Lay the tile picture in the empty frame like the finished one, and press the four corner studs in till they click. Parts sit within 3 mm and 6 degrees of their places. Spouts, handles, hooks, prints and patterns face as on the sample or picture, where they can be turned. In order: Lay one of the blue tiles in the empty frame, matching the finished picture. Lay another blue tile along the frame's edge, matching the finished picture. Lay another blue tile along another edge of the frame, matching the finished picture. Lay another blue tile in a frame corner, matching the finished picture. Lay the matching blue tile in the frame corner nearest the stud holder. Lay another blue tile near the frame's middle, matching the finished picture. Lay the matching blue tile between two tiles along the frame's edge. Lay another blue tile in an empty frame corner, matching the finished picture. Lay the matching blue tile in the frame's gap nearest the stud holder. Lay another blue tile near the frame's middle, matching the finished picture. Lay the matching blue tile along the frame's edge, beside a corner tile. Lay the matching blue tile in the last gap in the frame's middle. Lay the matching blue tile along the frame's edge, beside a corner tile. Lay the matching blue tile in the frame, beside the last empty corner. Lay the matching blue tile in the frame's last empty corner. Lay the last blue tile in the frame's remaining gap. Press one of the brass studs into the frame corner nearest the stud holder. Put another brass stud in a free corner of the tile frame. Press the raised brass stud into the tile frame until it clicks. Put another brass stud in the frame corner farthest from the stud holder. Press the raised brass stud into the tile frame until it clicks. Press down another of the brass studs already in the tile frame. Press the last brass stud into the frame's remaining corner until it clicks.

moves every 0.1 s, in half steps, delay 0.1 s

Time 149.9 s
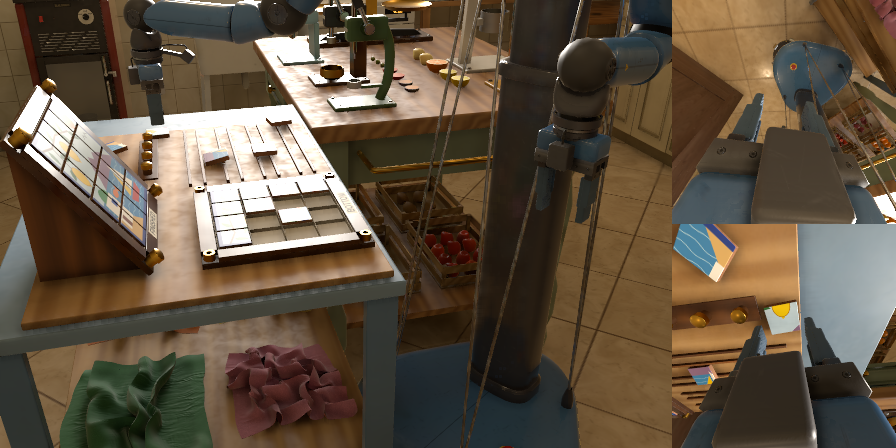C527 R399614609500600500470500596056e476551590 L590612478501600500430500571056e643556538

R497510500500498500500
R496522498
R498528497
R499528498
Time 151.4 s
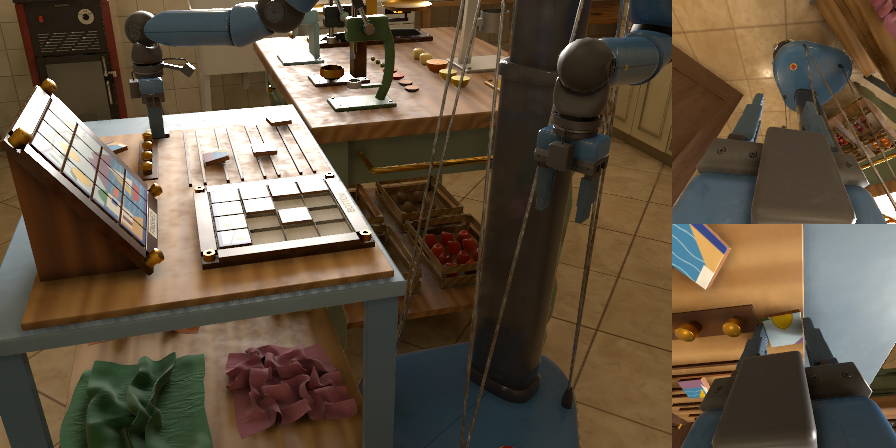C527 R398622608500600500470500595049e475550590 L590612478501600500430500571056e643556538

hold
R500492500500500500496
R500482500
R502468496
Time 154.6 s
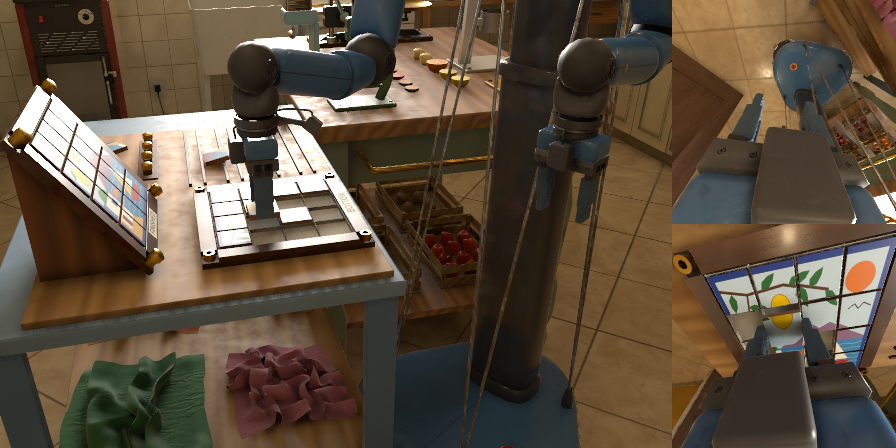C527 R471614490500600500476500597049e517568554 L590612478501600500430500571056e643556538

hold
hold
R500504500500502500500
R498510501
R498514501
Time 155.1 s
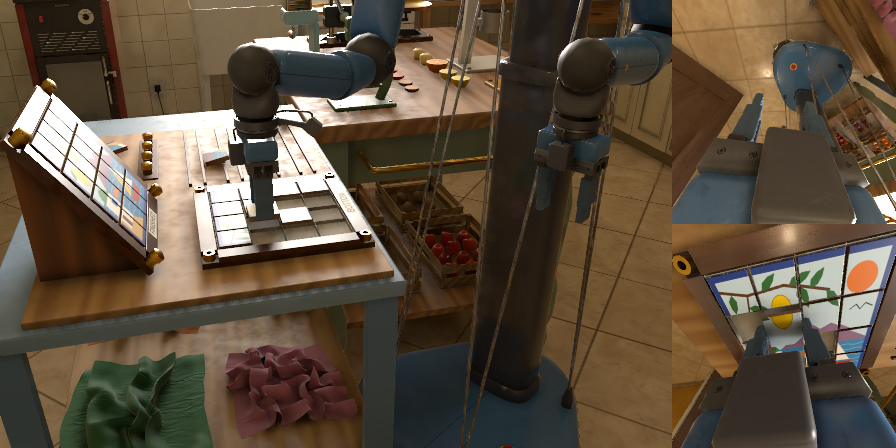C527 R471615490500600500477500597049e517568554 L590612478501600500430500571056e643556538

R500514500
R500510500
R500506500
hold
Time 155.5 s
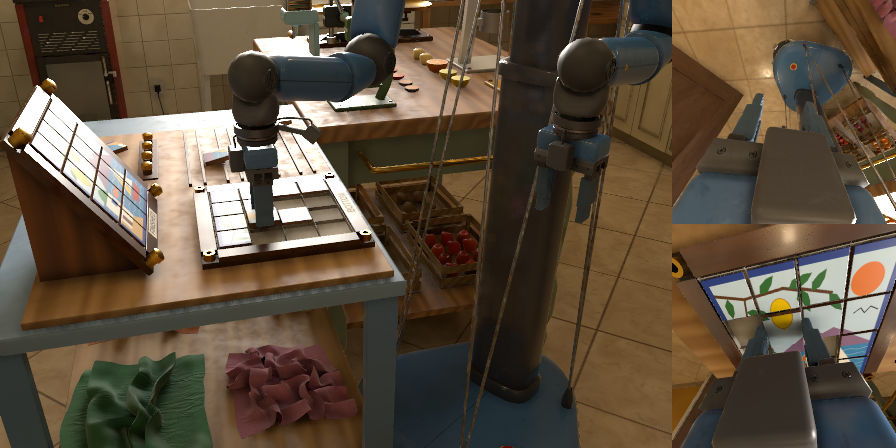C527 R470618490500600500477500597049e517568554 L590612478501600500430500571056e643556538

hold
hold
R500500500501500502510
R500500500501500502507
R500498500500500500500
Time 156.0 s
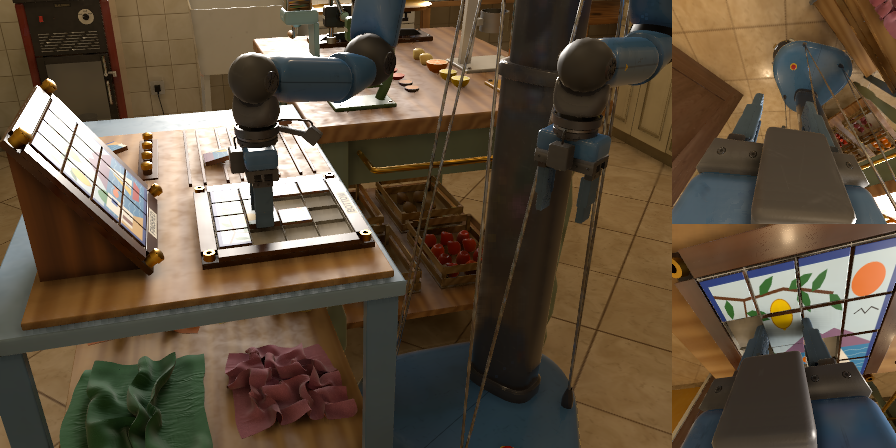C527 R470618490499600500477500597049e517568554 L590612478501600500430500571056e643556538

hold
hold
hold
R500498500
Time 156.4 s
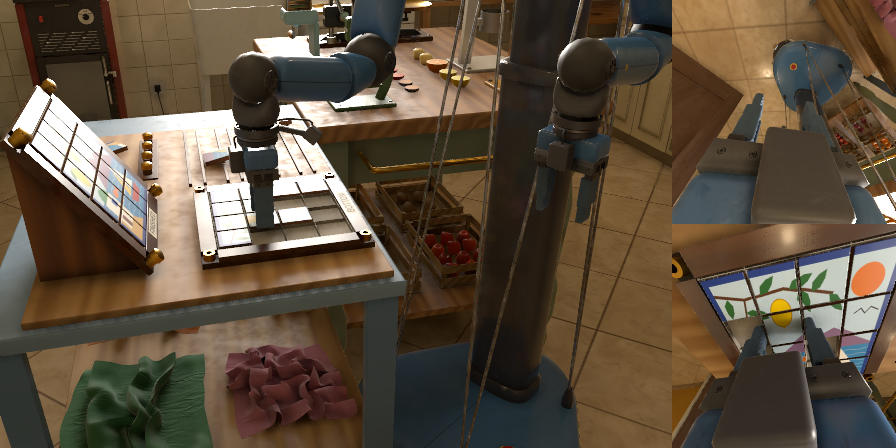C527 R470618490500600500477500597056e517568554 L590612478501600500430500571056e643556538

R500492500
R500484503
R497480510
R485480526500498500500
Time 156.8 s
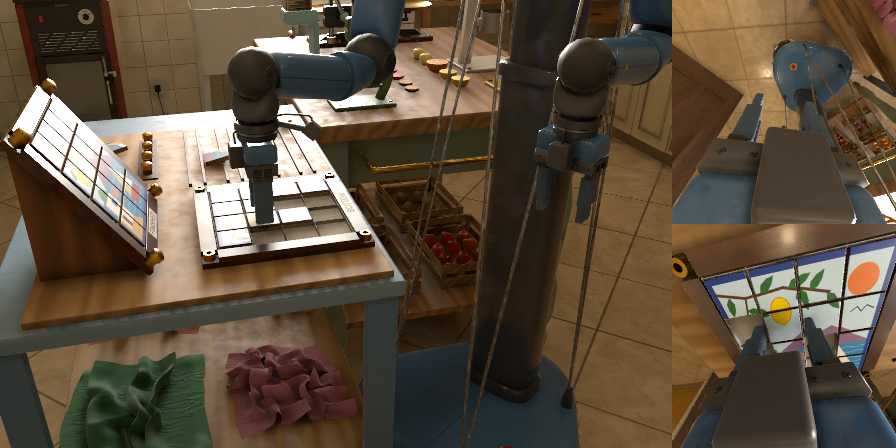C527 R470616490500600500477500597056e517568554 L590612478501600500430500571056e643556538

R468484548500496503500
R454490569500494503500
R441496588498494504500
R432500597499494506500
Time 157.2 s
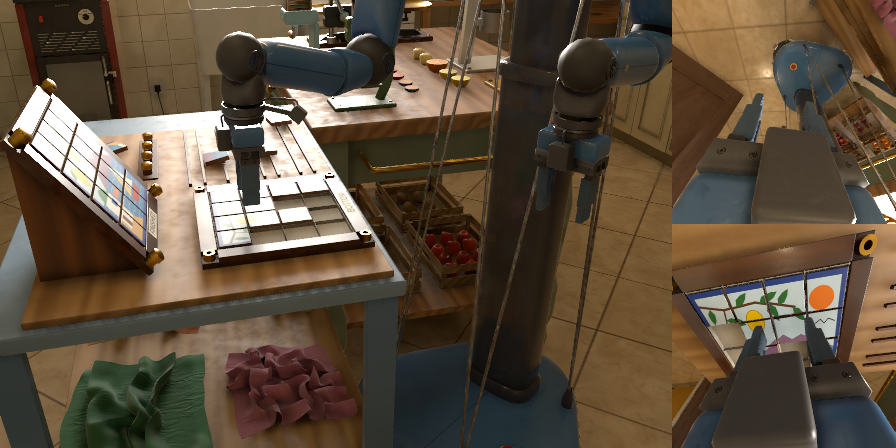C527 R460613505498600499473501596056e518570561 L590612478500600500430500571056e643556538

R428500598499494506500
R424500596501494504500
R422500593501494504500
R414498586499494506500
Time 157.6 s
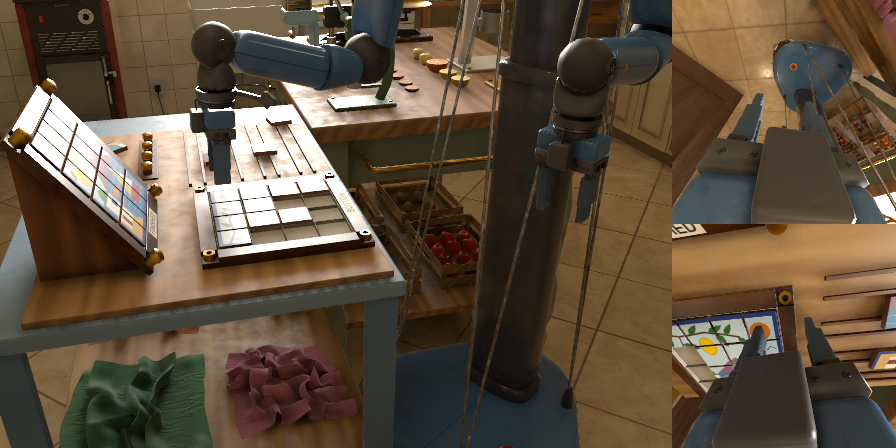C527 R446613524495600498469500595056e517570565 L590612478500600500430500571056e643556538

R407500579499494506500
R398500568499494506500
R390500549499494506500
R382500525501494504500
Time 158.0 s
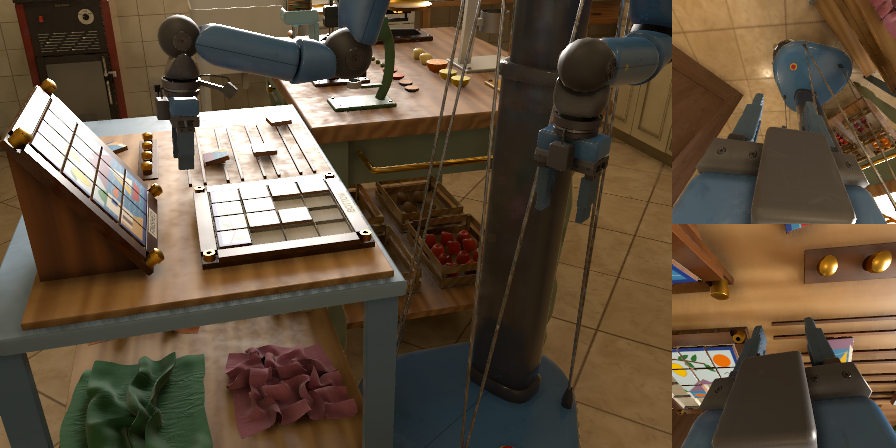C527 R422613541491600496464501593056e503567567 L590612478500600500430500571056e643556538

R378500503501492504500
R388500486499494506500
R406500477499494506500
R433500480499496506500
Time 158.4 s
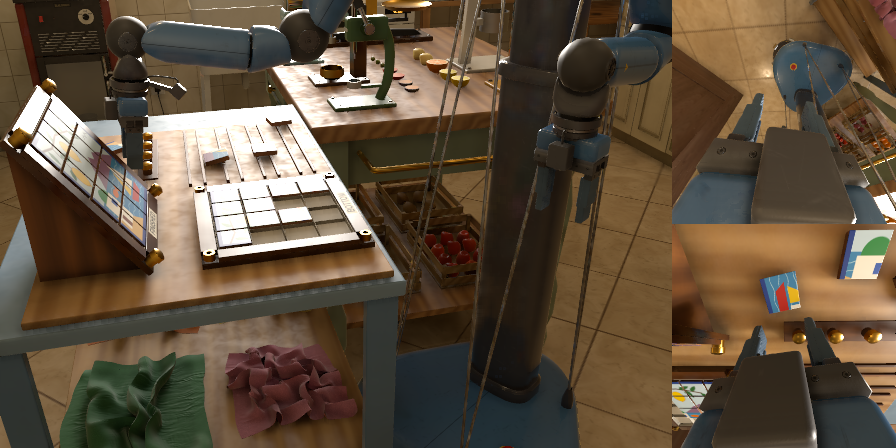C527 R398614540489599495460500591056e483556563 L590612478501600500430500571056e643556538

R462498486498498504500
R484500492
hold
hold
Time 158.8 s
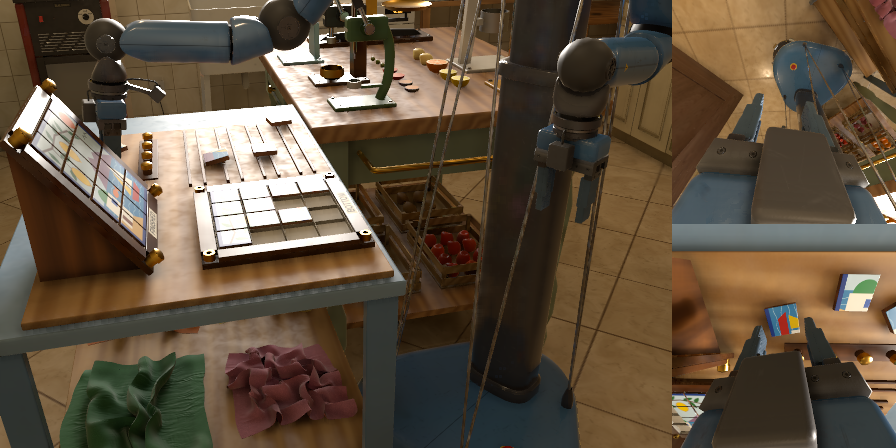C527 R393614539487599494459500591056e478553562 L590612478500600500430500571056e643556538

hold
hold
R498512497
R496524495501498502500
R498528497
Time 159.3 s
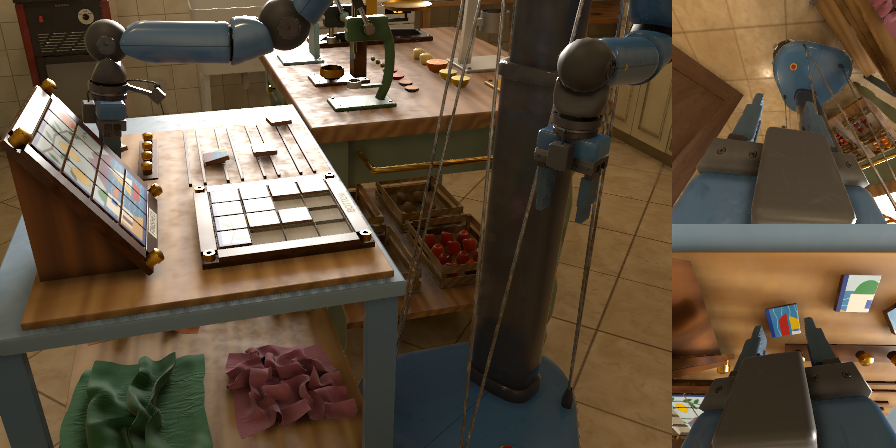C527 R393615538487599494459500591056e478552562 L590612478501600500430500571056e643556538

R499526498
R499520498
R500514500
hold
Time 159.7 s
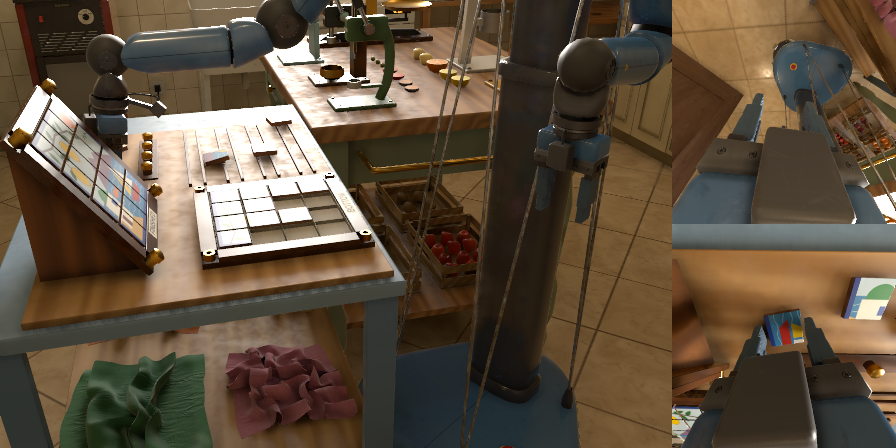C527 R392621538487599494458500591056e477552561 L590612478501600500430500571056e643556538

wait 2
R502500499500500500490
hold
R500500500
hold
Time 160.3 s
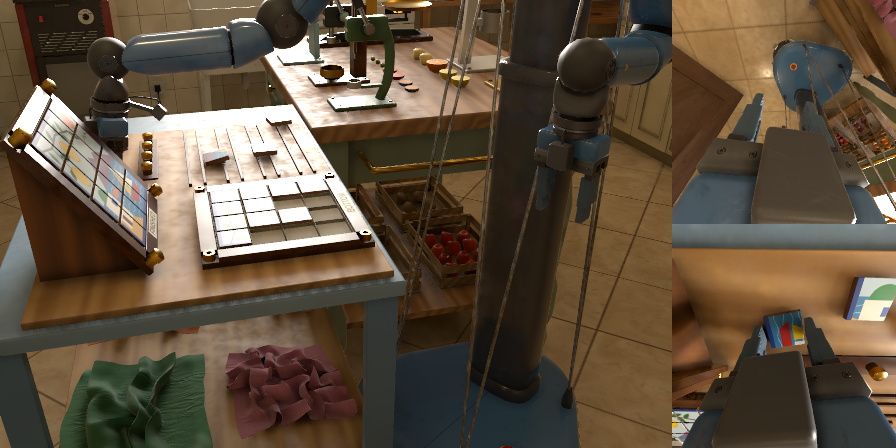C527 R393622538487599494458500591056e477552561 L590612478501600500430500571056e643556538

hold
hold
R500494500
R500484500500500500496
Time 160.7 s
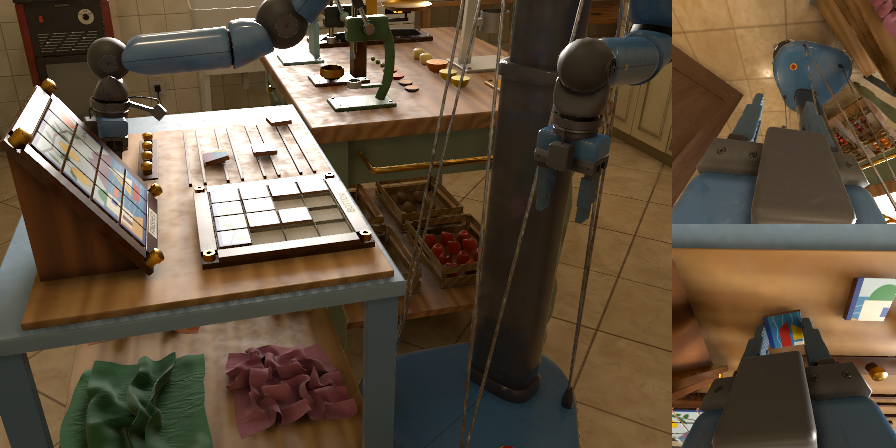C527 R393621538487599494458500591049e477552561 L590612478501600500430500571056e643556538

R504472499500498500500
R512462499500494500500
R530460497499486498500
R559468496500474497500
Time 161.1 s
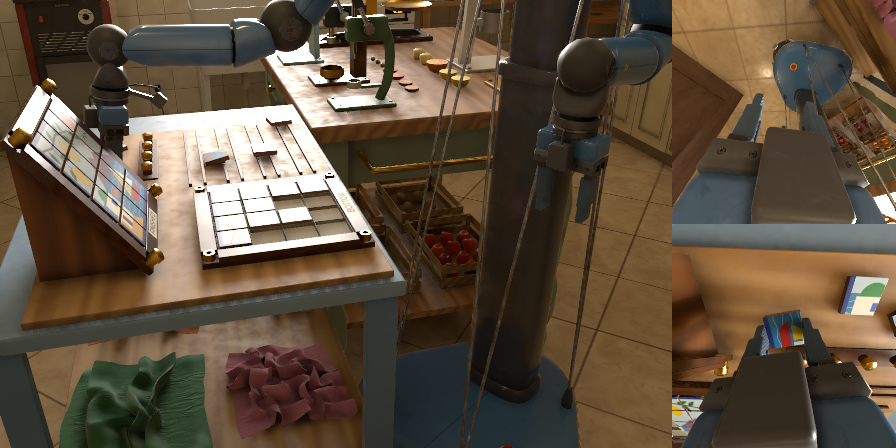C527 R394615537487599494455500589049e479553561 L590612478501600500430500571056e643556538

R587480493502464499500
R610492488500458500500
R624498483500456500500
R627500481500456500500
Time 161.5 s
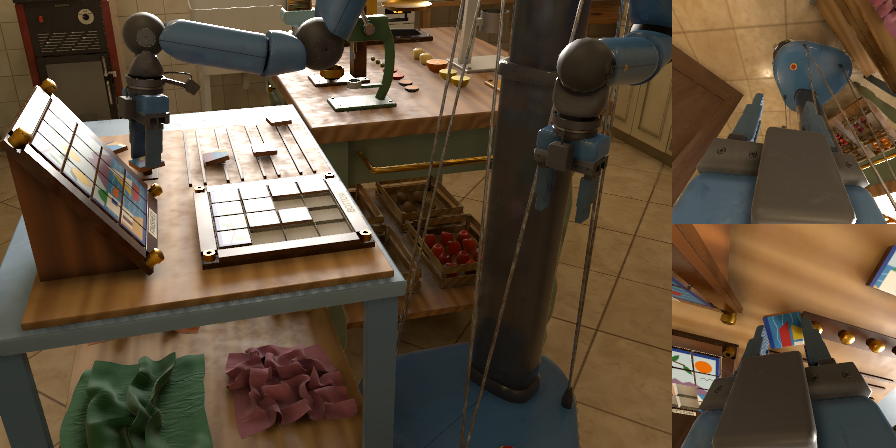C527 R418611535489599490429499570049e500565565 L590612478501600500430500571056e643556538

R628502475500454497500
R626502472500454497500
R625502467499454498500
R624502463499454498500
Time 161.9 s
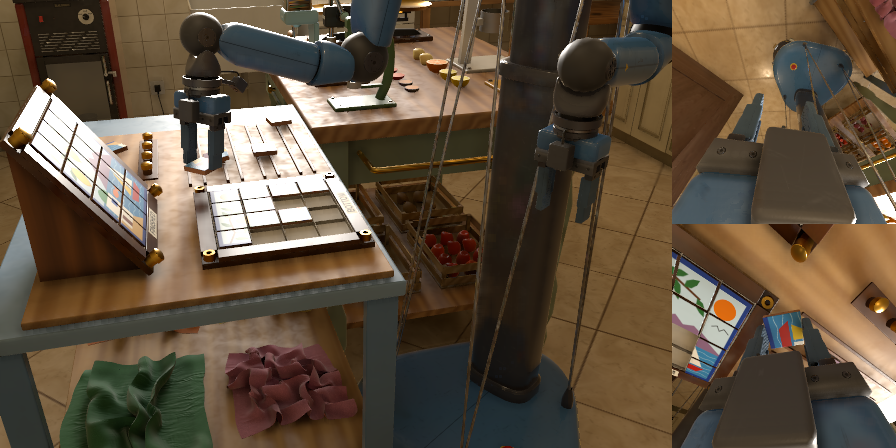C527 R446611529493599487409499542049e520571570 L590612478501600500430500571056e643556537

R624500459499454498500
R622500457500456497500
R620504454500456497500
R618506448499454498500
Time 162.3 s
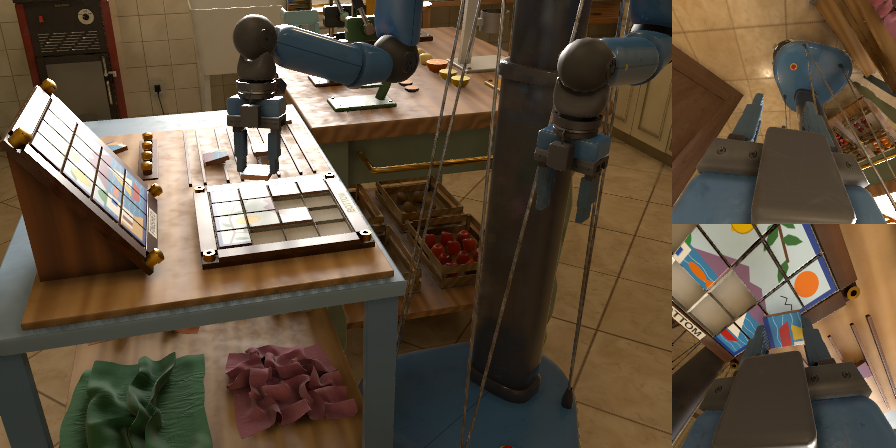C527 R472611520498599487400500510049e534572576 L590612478501600500430500571056e643556537

R608508450499456498500
R590512456499460498500
R565512467499468498500
R537510480499480498500
